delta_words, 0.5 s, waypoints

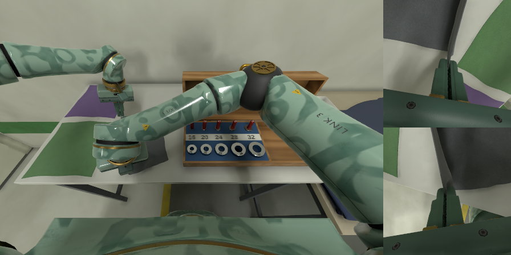R -209 404 145, -35 93 11, 88 28 39, 2. L -303 406 367, -24 96 -16, -88 -28 -38, 2. Base. Head 0 54. Camera 479, 0 81 58, 100 0 0

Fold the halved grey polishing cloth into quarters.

R right 30 down 9 away 12 tipnear 2 tipleft 3 close 1 L right 30 down 8 away 12 tipnear 1 tipleft 3 close 2 B500500500 E500500
